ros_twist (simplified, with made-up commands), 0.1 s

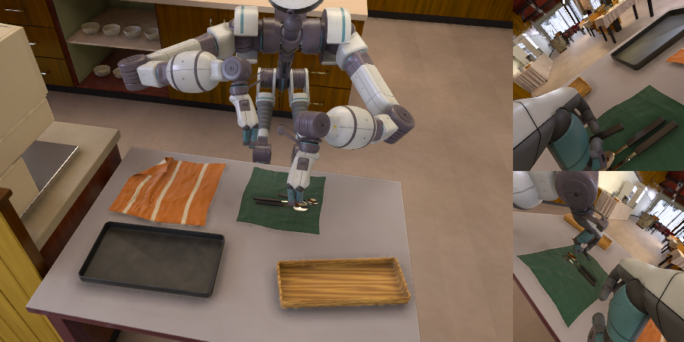R 659 -165 130, 0 1 -100, 98 18 0, 13, tips 24 35 133, 26 82 135, 9 54 93. L 864 -12 58, 1 0 -100, -98 21 -1, 0, tips 23 -42 133, 27 -71 135, 9 -55 79. Base. Camera 1760 -144 997, -74 0 -67, -1 100 2

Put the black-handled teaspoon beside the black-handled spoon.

right_twist: {linear: {x: 0.000, y: 0.000, z: 0.000}, angular: {x: 0.00, y: 0.00, z: 0.00}}
right_gripper: {position: 0.013}
right_thumb: {thumb_x: 0.000, thumb_y: 0.000, thumb_z: 0.000}
right_index: {index_x: 0.000, index_y: 0.000, index_z: 0.000}
right_middle: {middle_x: 0.000, middle_y: 0.000, middle_z: 0.000}
left_twist: {linear: {x: -0.011, y: -0.019, z: -0.009}, angular: {x: 0.01, y: -0.01, z: 0.04}}
left_gripper: {position: 0.000}
left_thumb: {thumb_x: 0.000, thumb_y: 0.000, thumb_z: 0.000}
left_index: {index_x: 0.000, index_y: 0.000, index_z: 0.000}
left_middle: {middle_x: 0.000, middle_y: 0.000, middle_z: 0.000}
cmd_vel: {linear: {x: 0.000, y: 0.000}, angular: {z: 0.00}}
